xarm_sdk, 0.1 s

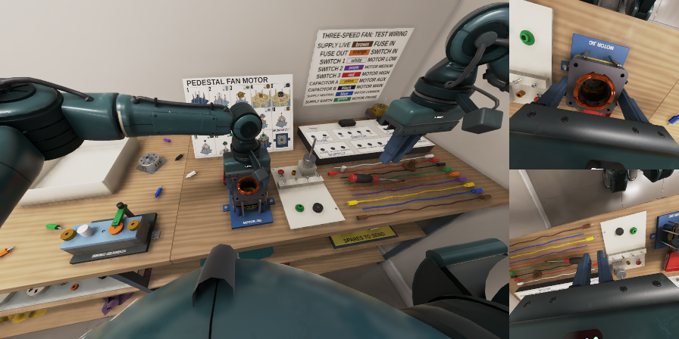R 337 -351 231, 0 0 -100, 1 100 0, 13. L 419 -47 88, -2 -1 -100, 0 100 -1, 88. Base. Head -10 45. Camera 110 -14 472, 70 -12 -71, -17 -99 0
right.set_servo_cartesian([336.7, -351.3, 230.7, -179.7, 0.0, 179.4])
right.set_gripper_position(101)
left.set_servo_cartesian([419.0, -46.6, 88.3, -179.4, -0.9, -179.9])
left.set_gripper_position(679)
base.move(0.0, 0.0, 0.0)
head.move(-9.5, 45.0)

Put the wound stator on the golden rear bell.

right.set_servo_cartesian([336.1, -351.2, 231.1, -179.7, 0.0, 179.4])
left.set_servo_cartesian([419.0, -46.6, 87.3, -179.3, -0.8, -179.9])
left.set_gripper_position(602)
base.move(-0.1, -0.1, 0.0)
head.move(-9.4, 45.0)
